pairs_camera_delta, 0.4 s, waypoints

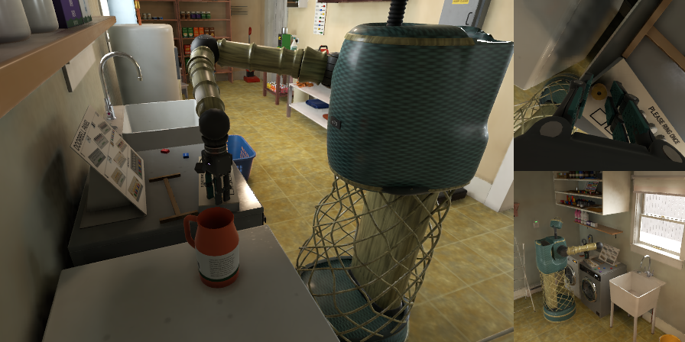R -121 73 945, -1 88 47, -67 -36 65, 33. Base. Camera 573, 1 -88 -47

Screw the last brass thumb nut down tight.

position x=+0 y=+0 z=+0 rotation rx=+0.0 ry=-0.1 rz=-0.1 grip=-15 | base forward=+0 left=+0 turn_left=+0.0
